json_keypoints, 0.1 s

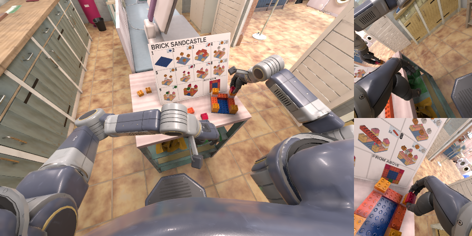R 521 -396 930, 1 1 -100, 96 -28 1, 26, tips 15 26 124, 24 67 126, 6 67 124, -10 43 56, -22 42 51. L 250 -146 935, 1 0 -100, -11 99 0, 48, tips 15 -15 124, 24 -78 125, 7 -78 125, -10 -40 66, -21 -40 59. Base. Camera 100 -12 1390, 53 -9 -84, -17 -99 0
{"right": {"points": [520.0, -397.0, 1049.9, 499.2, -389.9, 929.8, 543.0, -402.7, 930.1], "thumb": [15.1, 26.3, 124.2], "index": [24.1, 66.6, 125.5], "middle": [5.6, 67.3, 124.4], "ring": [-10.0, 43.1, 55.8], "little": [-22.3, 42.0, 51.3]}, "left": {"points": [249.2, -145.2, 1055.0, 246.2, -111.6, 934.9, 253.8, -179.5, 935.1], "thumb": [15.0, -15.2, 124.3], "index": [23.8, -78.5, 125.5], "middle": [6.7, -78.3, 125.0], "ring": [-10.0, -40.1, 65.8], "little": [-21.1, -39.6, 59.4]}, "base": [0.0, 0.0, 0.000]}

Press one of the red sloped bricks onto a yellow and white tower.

{"right": {"points": [519.6, -396.6, 1036.3, 504.6, -391.4, 916.4, 533.9, -400.0, 916.2], "thumb": [18.1, 53.9, 115.1], "index": [22.1, 52.2, 121.6], "middle": [5.3, 56.1, 120.8], "ring": [-10.1, 43.2, 55.4], "little": [-21.4, 41.5, 51.2]}, "left": {"points": [249.9, -145.5, 1054.7, 246.8, -112.0, 934.6, 254.3, -179.6, 934.9], "thumb": [15.1, -15.0, 124.3], "index": [23.8, -78.7, 125.5], "middle": [6.7, -78.4, 125.0], "ring": [-10.0, -40.1, 65.9], "little": [-21.6, -39.6, 58.7]}}
